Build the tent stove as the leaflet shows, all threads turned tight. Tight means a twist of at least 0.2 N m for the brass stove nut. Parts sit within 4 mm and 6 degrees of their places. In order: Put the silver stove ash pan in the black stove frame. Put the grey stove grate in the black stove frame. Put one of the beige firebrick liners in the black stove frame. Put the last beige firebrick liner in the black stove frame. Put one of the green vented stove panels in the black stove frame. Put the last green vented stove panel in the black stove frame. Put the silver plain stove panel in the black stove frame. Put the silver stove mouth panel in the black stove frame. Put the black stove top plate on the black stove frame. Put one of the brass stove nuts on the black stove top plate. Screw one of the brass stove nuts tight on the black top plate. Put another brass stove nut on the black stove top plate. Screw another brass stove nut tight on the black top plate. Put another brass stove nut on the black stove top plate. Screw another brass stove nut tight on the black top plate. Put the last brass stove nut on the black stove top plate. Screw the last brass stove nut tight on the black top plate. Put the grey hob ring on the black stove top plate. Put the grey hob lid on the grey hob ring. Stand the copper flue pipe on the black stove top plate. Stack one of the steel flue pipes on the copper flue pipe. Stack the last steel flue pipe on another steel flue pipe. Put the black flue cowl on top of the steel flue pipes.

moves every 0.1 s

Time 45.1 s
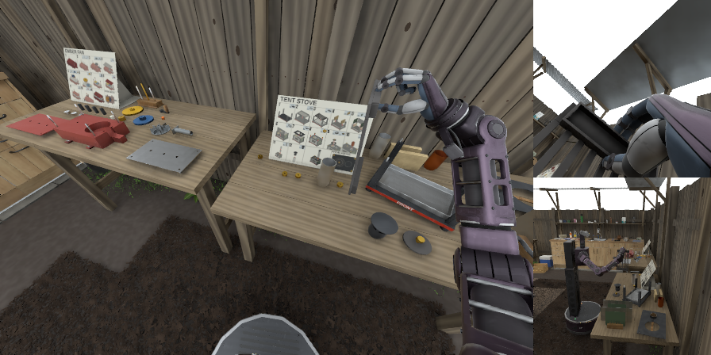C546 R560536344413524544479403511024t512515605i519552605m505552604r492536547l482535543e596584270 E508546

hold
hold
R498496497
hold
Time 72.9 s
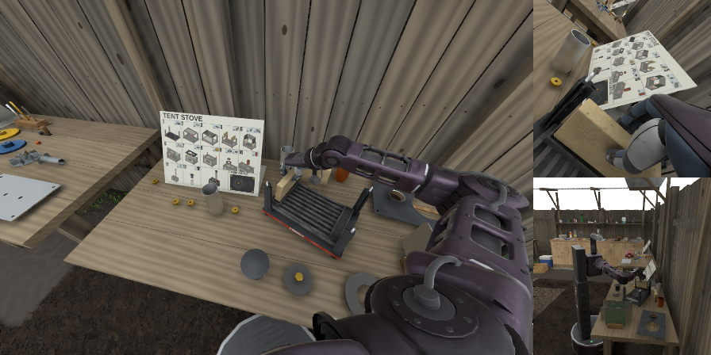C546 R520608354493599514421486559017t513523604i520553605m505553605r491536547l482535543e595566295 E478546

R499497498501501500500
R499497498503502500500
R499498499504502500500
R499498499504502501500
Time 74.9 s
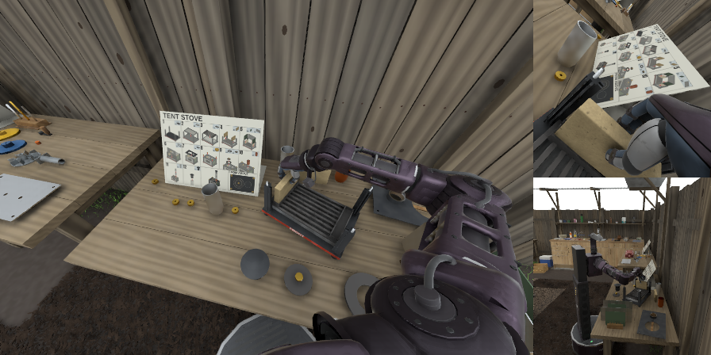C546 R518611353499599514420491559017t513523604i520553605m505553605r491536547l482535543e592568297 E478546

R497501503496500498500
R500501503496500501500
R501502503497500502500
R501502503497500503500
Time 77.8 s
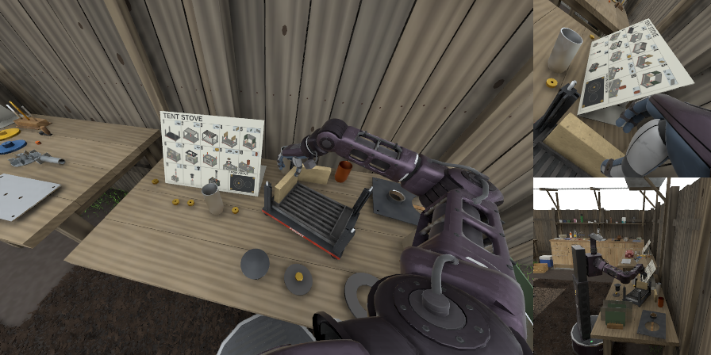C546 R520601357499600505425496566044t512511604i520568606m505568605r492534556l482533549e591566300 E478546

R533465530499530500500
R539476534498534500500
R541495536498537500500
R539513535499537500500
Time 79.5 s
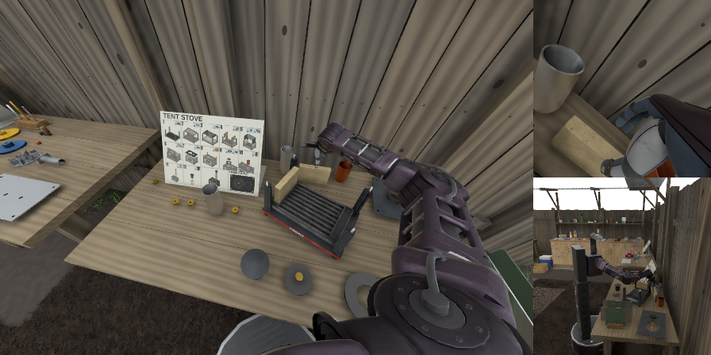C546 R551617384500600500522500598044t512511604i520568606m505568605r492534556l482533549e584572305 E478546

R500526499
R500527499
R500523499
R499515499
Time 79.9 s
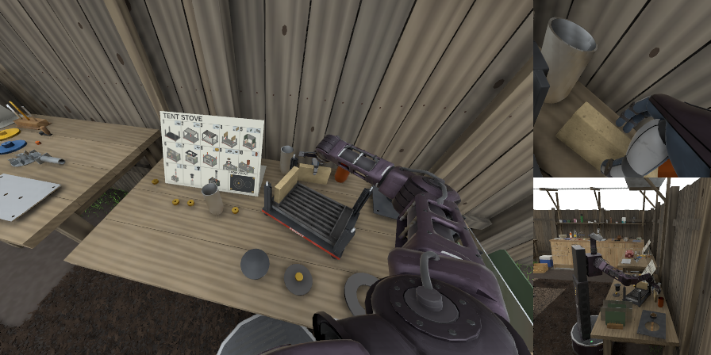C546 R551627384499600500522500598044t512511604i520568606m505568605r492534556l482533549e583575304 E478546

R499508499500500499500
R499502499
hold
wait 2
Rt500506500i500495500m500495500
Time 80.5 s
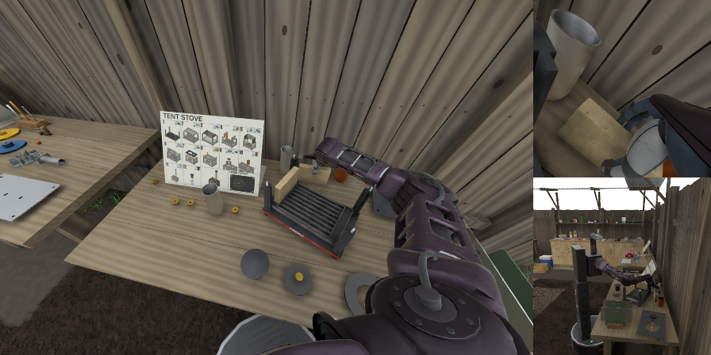C546 R551628384500600500522500598044t512511604i520568606m505568605r492534556l482533549e582576304 E478546

hold
Rt500506500i500495500m500495500
Rt500505500i500494500m500495500
Rt500504500i500494500m500495500
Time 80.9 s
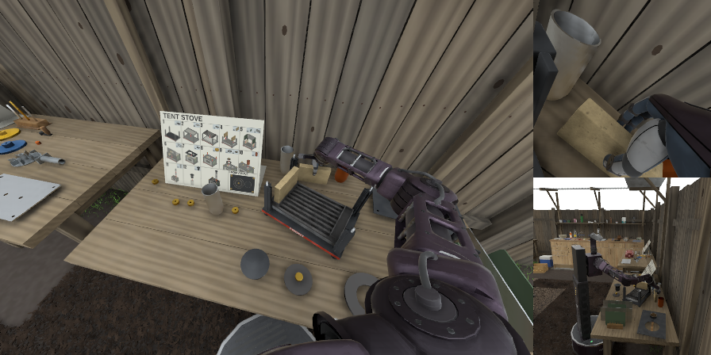C546 R551628384500600500522500598031t512517605i520561606m505562605r492534556l482533549e582576304 E478546

Rt500504500i500494500m500495500
Rt500504500i500494500m500494500
Rt500505500i500494500m500495500
Rt500505500i500493500m500494500
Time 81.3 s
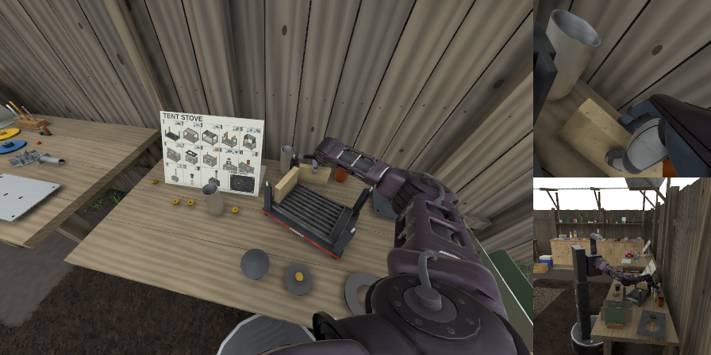C546 R551628384500600500522500598020t512522605i520555606m505555606r492534556l482533549e582576304 E478546

Rt500501500i500497500m500499500
Rt501507498i499495498m500497498r500500499
Rt502515495i498492497m500494497r500500497l501500498
Rt502520493i498490496m500492496
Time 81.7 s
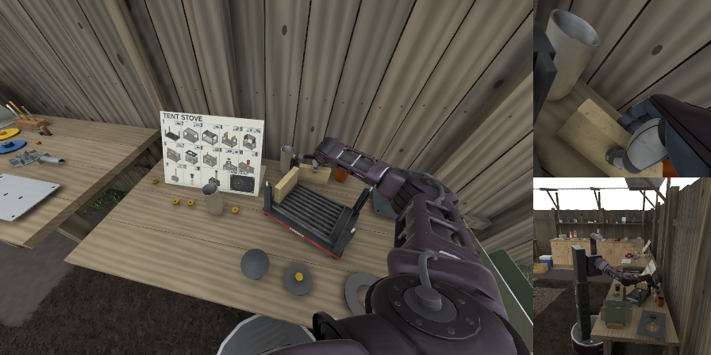C546 R551628384500600500522500598018t513523604i520553606m505553605r492534555l482533549e582576304 E478546

hold
Ri498488496m499491496r500500498l500500498
Rr500500498
Rr500500498l500500498
hold
R499495499m500491497r500500498l500501498
R499486499
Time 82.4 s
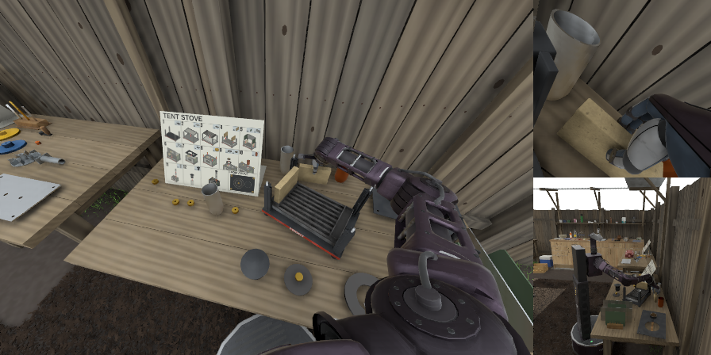C546 R551628384500600500522500598017t512524604i520553606m505553605r492533551l482533545e582576304 E478546

R500475499500499500500
R500465499501497500500t502519494r500501498l500501499
R500454499501493500500
R500442499501488499500
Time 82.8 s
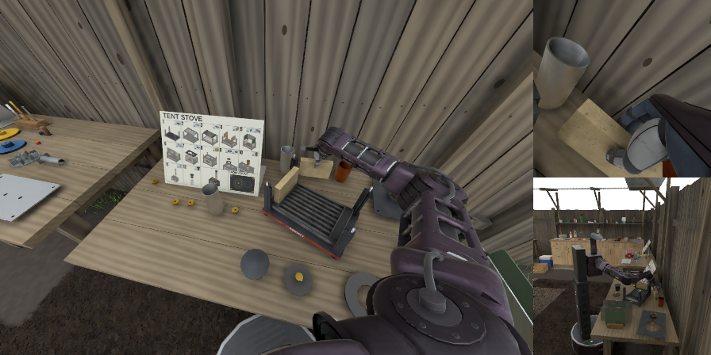C546 R551617384500600500518499598017t512523604i520553606m506553605r492534548l482535544e584572304 E478546

R501433498502483499500
R502430496503480499500
R507434493503479499500i499489496r500501499l500500499
R512442490502480499500
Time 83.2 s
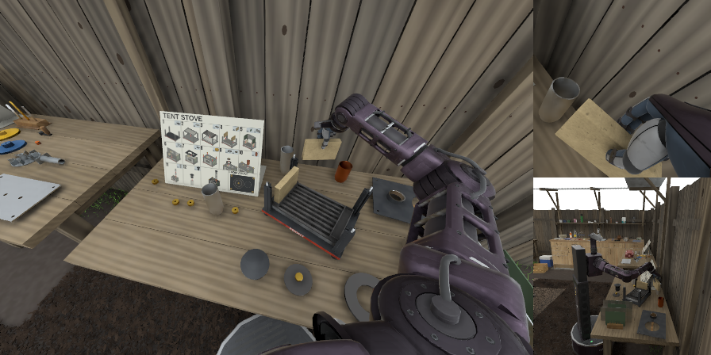C546 R552592383501600504493496600017t512523604i520553606m506553605r492534548l482535543e588563302 E478546

R518457480502480499500
R522476466503480499500
R522491451503478500500
R517497439503476500500
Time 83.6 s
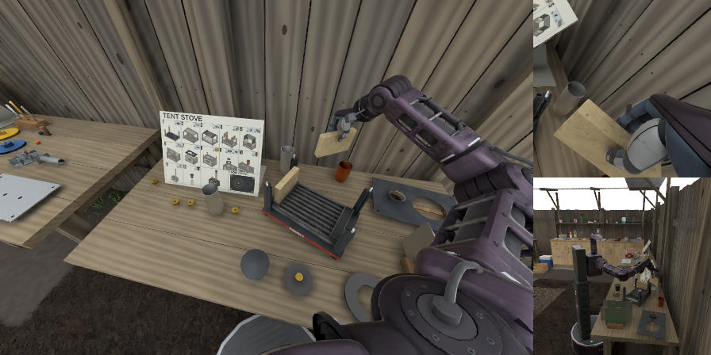C546 R559581375501600507469493595017t512523604i521552605m506553605r492535547l482535542e599556290 E478546

R510498432503475500500e535464434
R504499429503476500500e526463432
R502501428502477501500
R502503429502478501500
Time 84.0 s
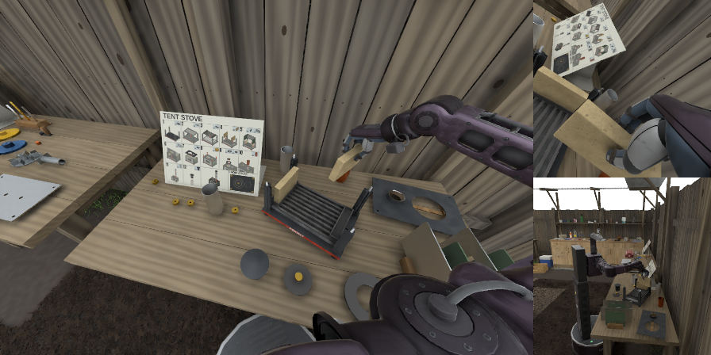C546 R562581347498599513438489577017t512523604i521552605m506553605r492535547l482535542e610543265 E478546

R501506433501481502500
R501511440501485502500
R500519454500489501500
R500529473500493500500t504520494i497490497m499491496r499501500
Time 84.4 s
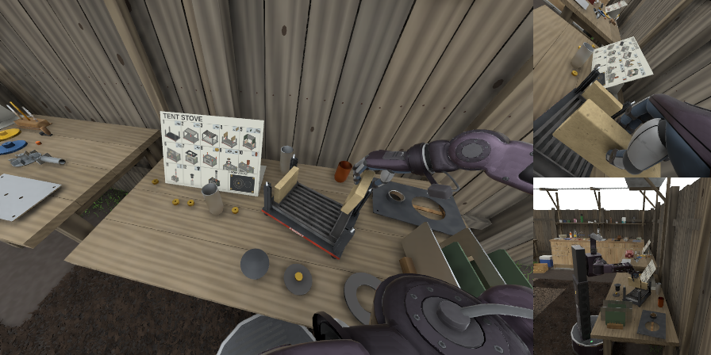C546 R563584326494599515424486563017t512523604i521552605m506553606r492535547l482535542e611538245 E478546

R499539489
R499547497499499500500
R498545499
R498535499
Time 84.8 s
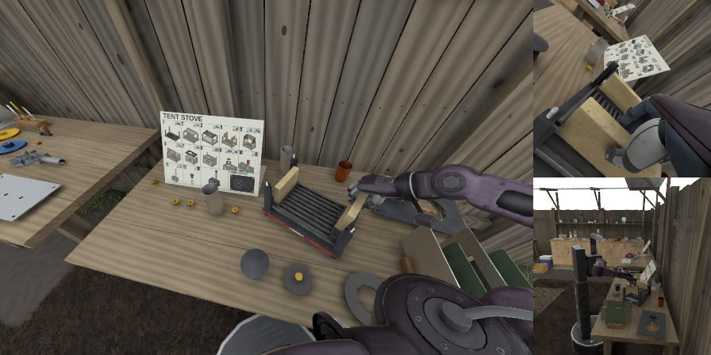C546 R563600321493599514421486560017t514524605i520553606m505553605r491536547l481535542e612541246 E478546

R499520499
R499508499t501519494
hold
hold
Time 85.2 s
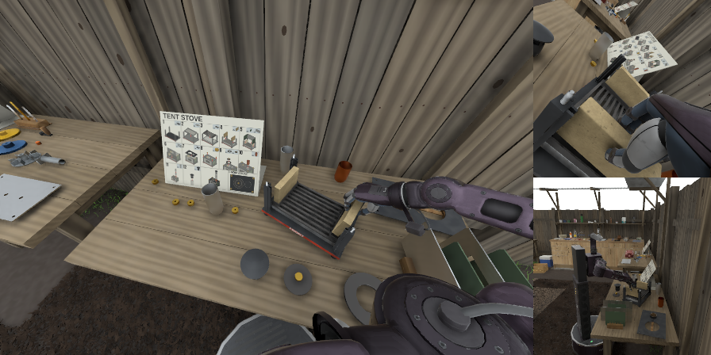C546 R563608321493599514421486560017t513524605i520553606m505553605r491536547l481535542e612542248 E478546

hold
hold
hold
R498498501
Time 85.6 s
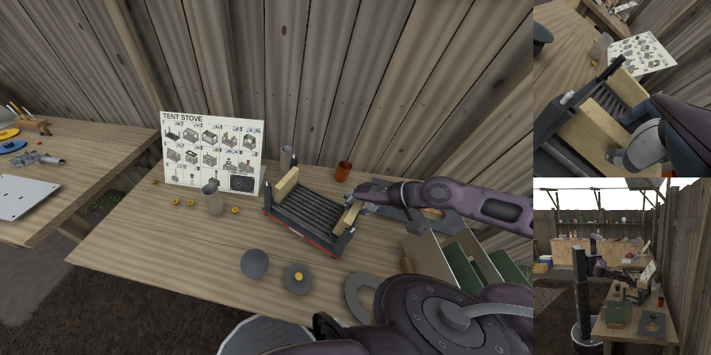C546 R563608321493599514421486560017t513523605i520553606m505553605r491536547l481535542e612542248 E478546

hold
R498498501
hold
hold
R498499500501499500500
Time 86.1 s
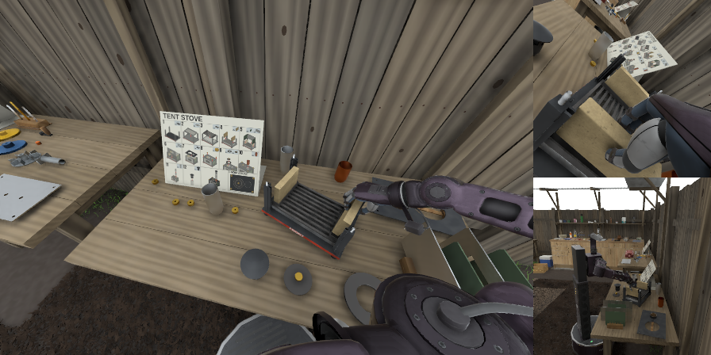C546 R563608321493599514421486560017t513523605i520553606m505553605r491536547l481535542e612542248 E478546

R498501500502498499500
R498503500502497499500
R498504500t500519493i499489496
R498503499
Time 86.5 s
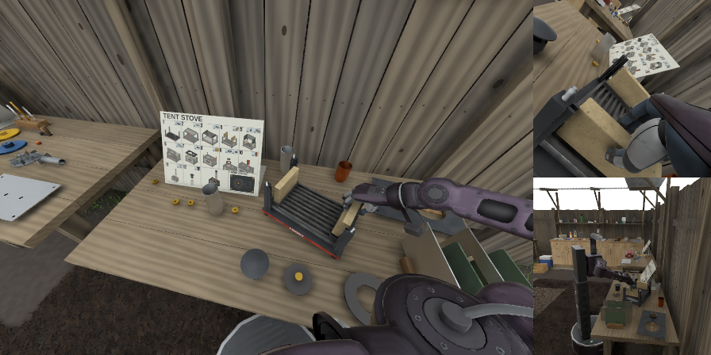C546 R563609321494599515419486557017t513523605i520553606m505553605r491536547l481535542e612543249 E478546

R499501496
R498500495500500499500
R497499497499500497500
R495500499497500495500
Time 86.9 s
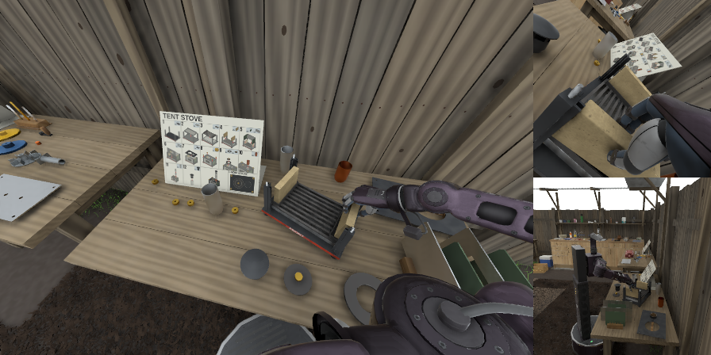C546 R563610320495599515419487557017t510523604i521552605m505553606r491536547l481535542e612542248 E478546

R494499501496500494500t504519494i498491497
R493500502496500494500
R493500502496500495500
R494500503496500495500t506519494
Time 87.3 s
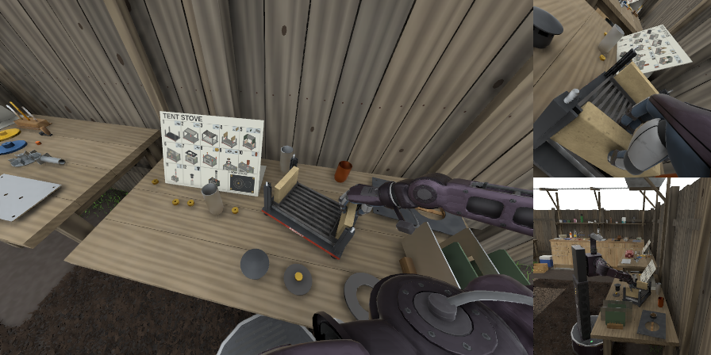C546 R561611321502599510418496558017t510523604i520552605m506554606r491536547l481535542e611540254 E478546

R497501503496500498500
R499502503497500500500
R501503503497500502500
R499499500500500500500
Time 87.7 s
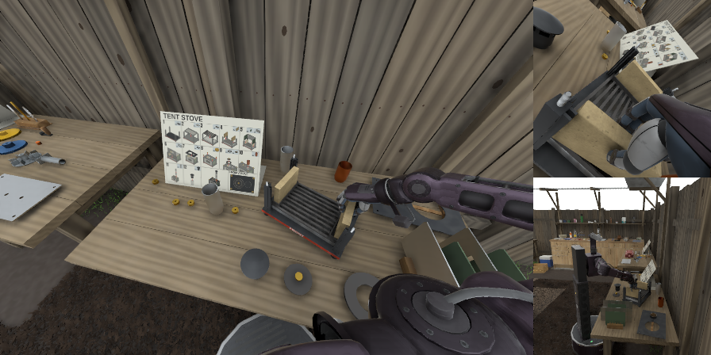C546 R561611322503600506418499558017t511523604i520552605m506553605r491536547l481535542e611541257 E478546

hold
R498499498
hold
hold
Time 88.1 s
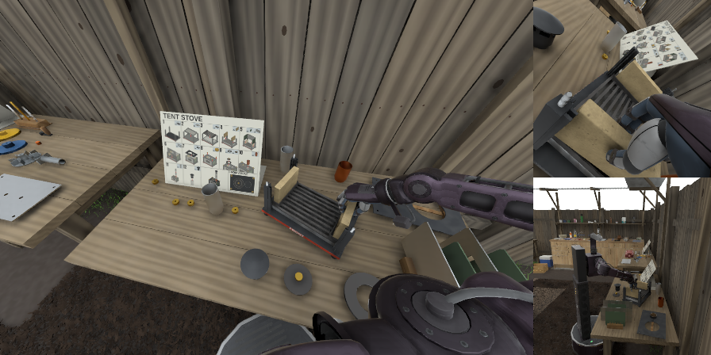C546 R561611322504600506418499557017t512523604i520552605m506553605r491536547l481535542e611540256 E478546

hold
R499493500
R499488500
R498488500500500500500
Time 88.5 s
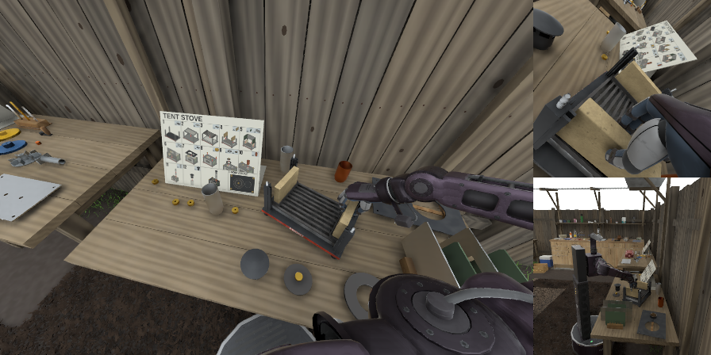C546 R561610322504600506418500558017t513523604i520553606m505553605r491536547l481535542e611540255 E478546

hold
hold
hold
R500498499502501501500
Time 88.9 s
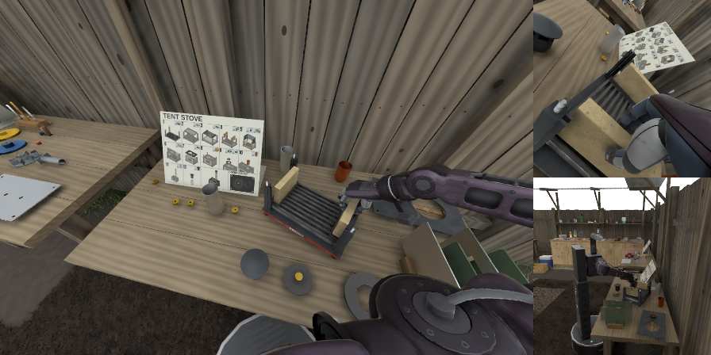C546 R561608322504600506418500558017t513523604i520553606m505553605r491536547l481535542e611539255 E478546

R501498499503501503500
R503498498505501504500
R503498498505501505500
R503498497505502504500
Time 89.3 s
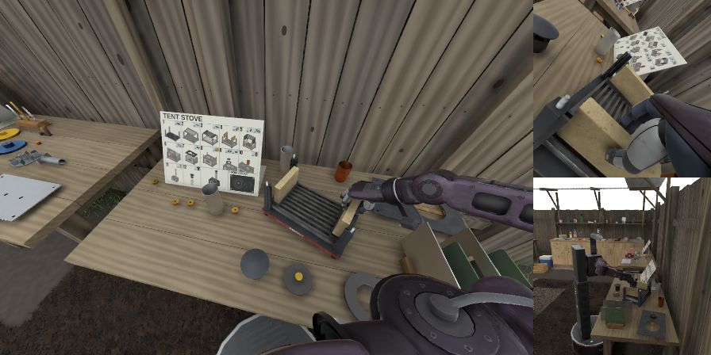C546 R562608322500599511419494558017t513523604i520553606m505553605r491536547l481535542e612539251 E478546

R502498498504502504500
hold
R499498500501500501500
hold
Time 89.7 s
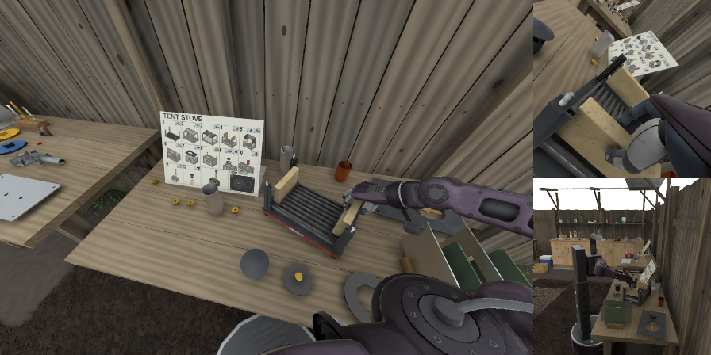C546 R563608321495599515420487559017t513523604i520553606m505552605r491536547l481535542e612540249 E478546

hold
hold
R499501500501499499500
R499503500502499499500
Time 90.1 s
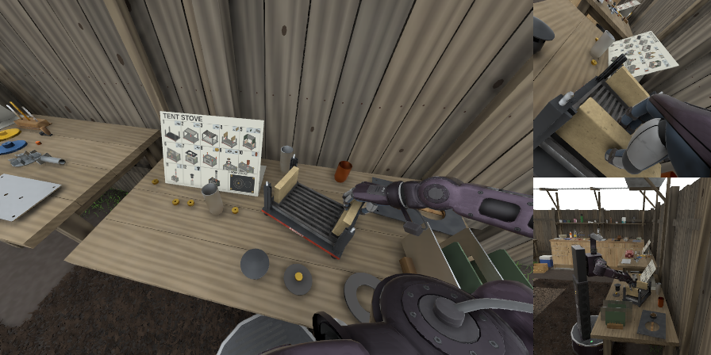C546 R563608321496599515420487559017t513523604i520553606m505552605r491536547l481535542e612540249 E478546

R499505500
R499504500
R499503498t501520494
R499500495
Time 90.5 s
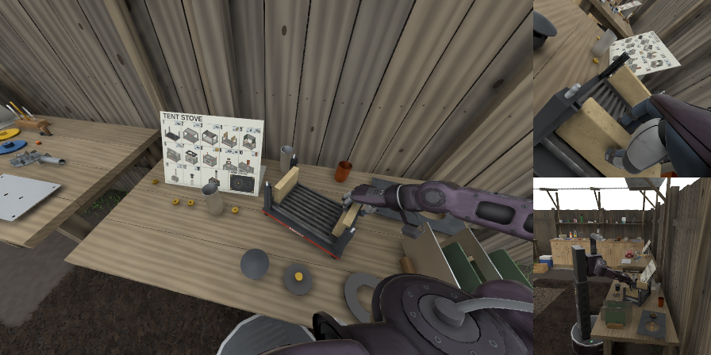C546 R563610321496599517420487558017t513523604i520553606m505552605r491536547l481535542e612541249 E478546

R498499495500499499500
R496499498498500497500
R495500502497500495500
R494500503496500494500
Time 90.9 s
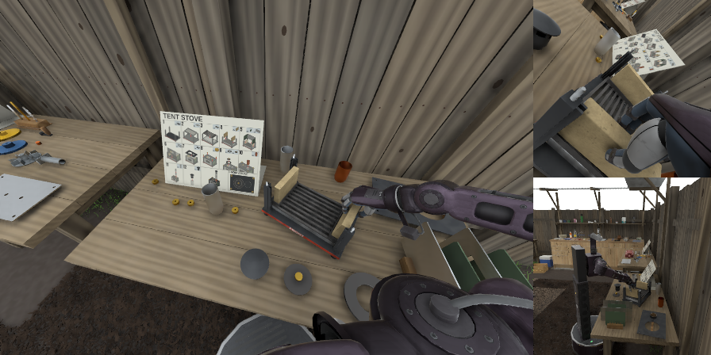C546 R562610320499599515419491558017t513523605i520553606m505553605r491536547l481535542e611539251 E478546

R494500503496500494500
R494500503496500494500
R495501503496500496500
R497501504497500499500
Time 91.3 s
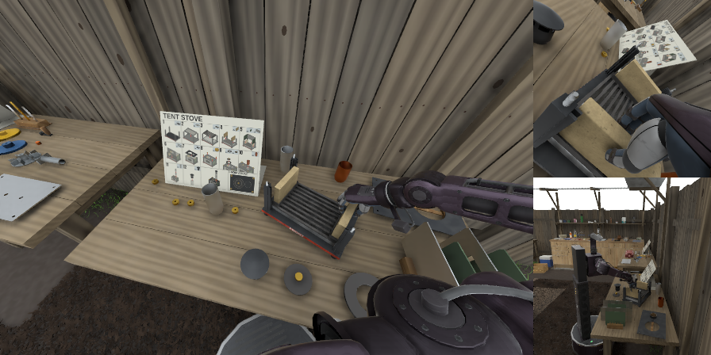C546 R561611322506599509419500558017t513523605i520553606m505553605r491536547l481535542e611538256 E478546

R500502503497500501500
R500501503497500502500
R500502503497500502500
R500501503497500502500
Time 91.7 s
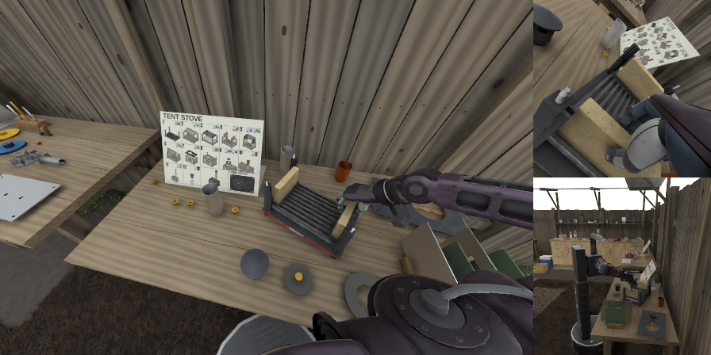C546 R561613323504600505419500558017t513523605i520553606m505553605r491536547l481535542e611540258 E478546

R500502502
R500502501
hold
R499500500
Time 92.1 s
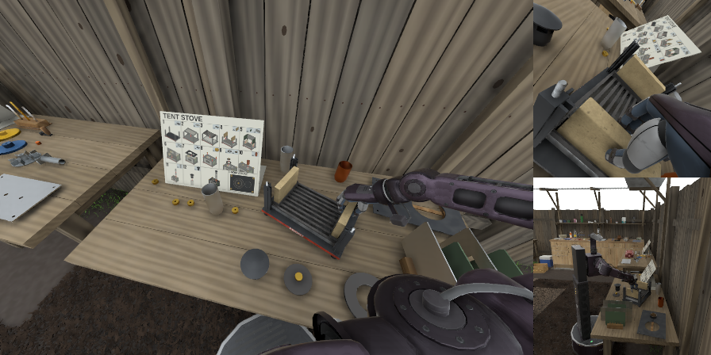C546 R562614323503600503419500558017t513523605i520553606m505553605r491536547l481535542e611541259 E478546

R499499500500500500500t500519494
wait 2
R499501500t500515496i499492498m499494498
Rt500505499i500497499m500498499
Rt500499500i500501500m500501500
Rt500497500i500503500m500503500
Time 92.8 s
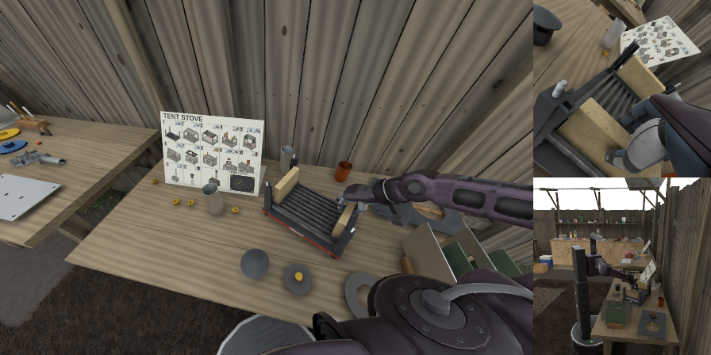C546 R562614324503600504419500558019t513522605i521554606m505554605r491536547l481535542e611541259 E478546

Rt500495500i500505500m500505500
Rt500492500i500510500m500510500r500500501l500499503
Rt500495500i500507500m500507500r500498505
Rt500498500r500499504l501499505
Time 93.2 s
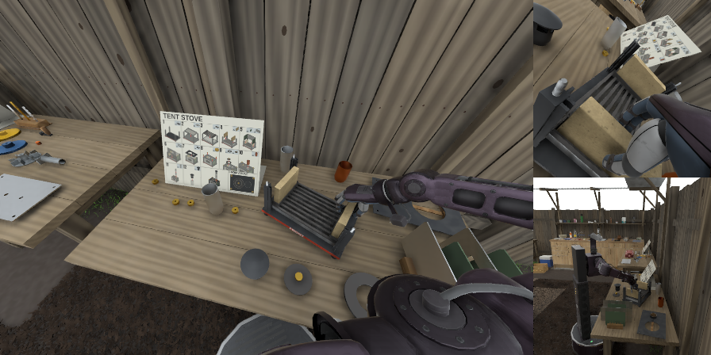C546 R562614323503600503419500558034t513515605i520562606m505562605r491535549l481534545e611541259 E478546

Rl501499502
Rr501499503l500500501
Rl500500501
Rr500499503l500500502
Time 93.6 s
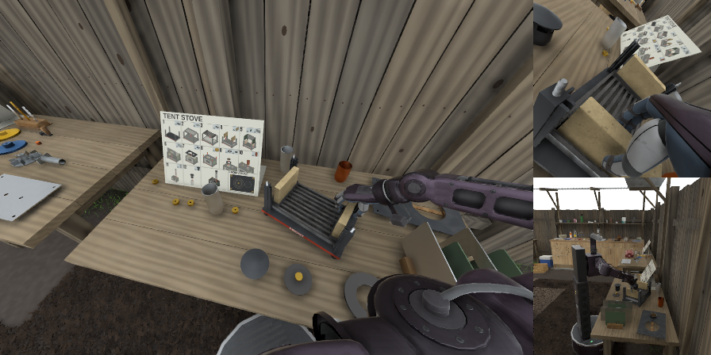C546 R562614323503600503419500558035t513515605i520563606m505563605r492534553l482533547e611541259 E478546

Rl501499503
hold
hold
R499490500t500506500i499494500m500495500
R498480500
